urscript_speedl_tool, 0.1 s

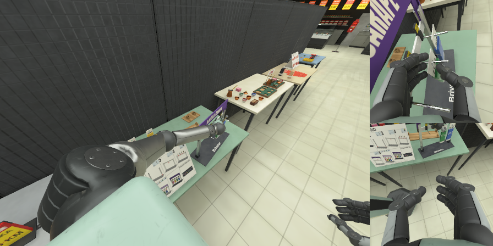R 423 411 87, -26 69 67, 89 -11 45, 21, tips 0 -20 145, 23 18 147, 0 18 146, -23 18 147. L 273 653 727, 30 56 78, 75 37 -55, 17, tips 0 18 145, 23 -14 146, 0 -17 147, -23 -14 146. Base. Head 44 41. Camera 890, 0 66 76, 100 0 0

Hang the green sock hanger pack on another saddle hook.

speedl(in_tool([-0.003, 0.002, -0.001, 0.00, 0.00, 0.00]), a=5) # right
rq_move(212) # right
set_thumb([0.000, 0.000, 0.000]) # right
set_index([0.000, 0.000, 0.000]) # right
set_middle([0.000, 0.000, 0.000]) # right
set_ring([0.000, 0.000, 0.000]) # right
speedl(in_tool([0.004, -0.002, -0.038, 0.00, 0.00, 0.00]), a=5) # left
rq_move(218) # left
set_thumb([0.000, 0.000, 0.000]) # left
set_index([0.000, 0.000, 0.000]) # left
set_middle([0.000, 0.000, 0.000]) # left
set_ring([0.000, -0.012, 0.001]) # left
set_base([0.000, 0.000, 0.00])
set_head([0.00, 0.00])
